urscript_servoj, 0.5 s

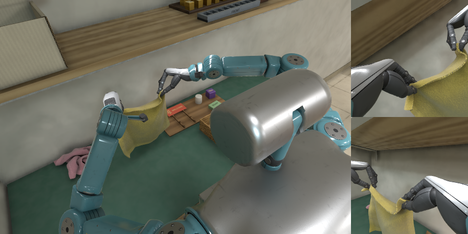R joints 112 41 -94 99 81 -24 62, 598 -23 306, 7 71 -70, 91 25 34, 0, tips 17 39 126, 27 49 125, 3 47 124. L joints 68 34 -31 120 33 -82 42, 594 159 307, 50 -21 -84, -84 12 -53, 0, tips 14 -36 125, 25 -48 125, 4 -50 126. Torso joints 253. Base. Camera -37 298 794, 64 -38 -66, -55 -83 -6
servoj([1.9596, 0.7147, -1.6466, 1.7260, 1.4209, -0.4253, 1.0762]) # right
rq_move(255) # right
set_thumb([0.017, 0.039, 0.126]) # right
set_index([0.027, 0.049, 0.125]) # right
set_middle([0.003, 0.047, 0.124]) # right
servoj([1.1880, 0.6016, -0.5369, 2.0921, 0.5789, -1.4329, 0.7265]) # left
rq_move(255) # left
set_thumb([0.014, -0.036, 0.125]) # left
set_index([0.025, -0.048, 0.125]) # left
set_middle([0.004, -0.050, 0.126]) # left
set_torso([0.253])
set_base([0.000, 0.000, 0.0000])

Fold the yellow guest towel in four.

servoj([1.9599, 0.7147, -1.6470, 1.7258, 1.4219, -0.4249, 1.0757]) # right
rq_move(254) # right
set_thumb([0.017, 0.064, 0.115]) # right
set_index([0.019, 0.035, 0.119]) # right
set_middle([0.005, 0.043, 0.122]) # right
set_thumb([0.017, -0.060, 0.117]) # left
set_index([0.019, -0.035, 0.119]) # left
set_middle([0.004, -0.042, 0.122]) # left
